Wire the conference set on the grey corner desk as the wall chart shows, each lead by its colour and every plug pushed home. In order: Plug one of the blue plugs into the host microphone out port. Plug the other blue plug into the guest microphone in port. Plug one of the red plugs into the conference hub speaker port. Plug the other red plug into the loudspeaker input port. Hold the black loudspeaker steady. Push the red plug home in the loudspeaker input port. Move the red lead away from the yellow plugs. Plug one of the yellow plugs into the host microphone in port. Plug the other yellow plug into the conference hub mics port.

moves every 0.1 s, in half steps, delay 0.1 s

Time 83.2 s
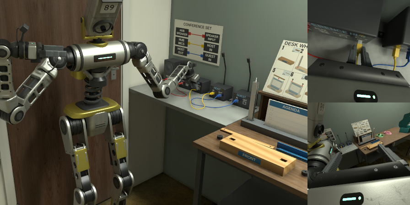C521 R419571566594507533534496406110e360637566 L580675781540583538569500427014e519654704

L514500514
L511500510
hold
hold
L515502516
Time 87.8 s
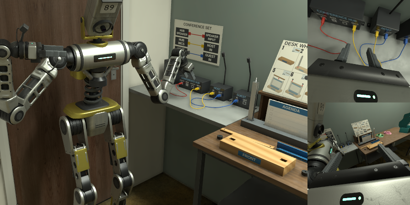C521 R419571566594507533534496406110e360637566 L566650758544579542569500427050e516659692

done
